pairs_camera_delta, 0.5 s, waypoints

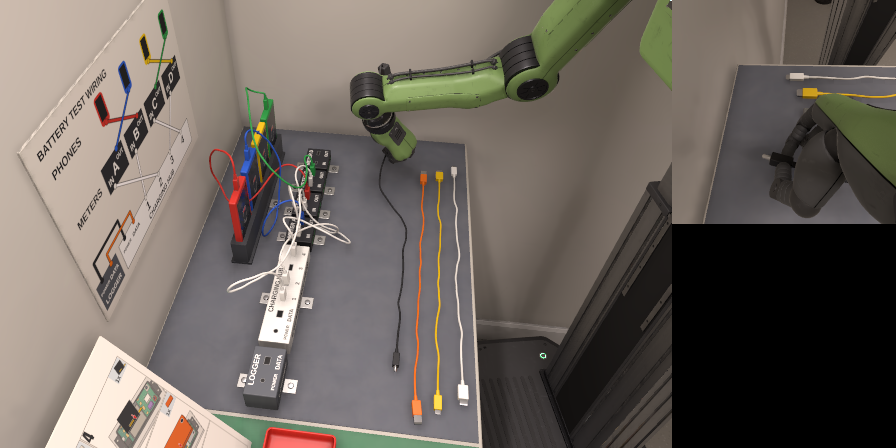R 117 -168 1232, -20 14 97, 84 53 10, 1, tips 18 35 106, 19 56 108, 7 45 62, -10 43 56. Base. Camera 824, 0 -69 -73

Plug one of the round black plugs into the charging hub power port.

position x=-20 y=+31 z=-69 rotation rx=-3.6 ry=-16.8 rz=+26.1 grip=-1 thumb thumb_x=+1 thumb_y=+11 thumb_z=-6 index index_x=+2 index_y=-11 index_z=-7 middle middle_x=+0 middle_y=+0 middle_z=+0 ring ring_x=+0 ring_y=-1 ring_z=+1 | base forward=+0 left=+0 turn_left=+0.0
